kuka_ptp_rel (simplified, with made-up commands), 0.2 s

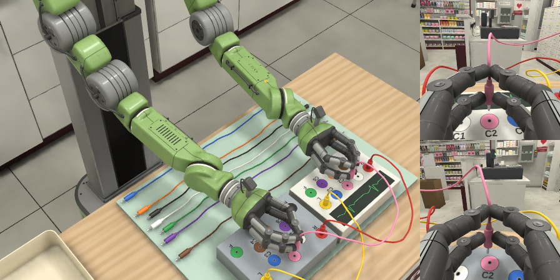R joints -6 15 25 40 -3 10 88, 803 -120 128, 99 11 -2, 11 -99 0, 0, tips 19 -6 147, 18 6 148, -18 9 147, -18 -13 147. L joints -7 6 23 55 4 5 83, 761 117 122, 99 -11 -2, -11 -99 0, 0, tips 18 6 148, 18 -7 148, -18 -12 146, -18 10 147. Torso joints 783. Base. Camera 1128 -628 1082, -50 44 -75, 67 75 -1

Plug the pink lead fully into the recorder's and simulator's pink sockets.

; hold
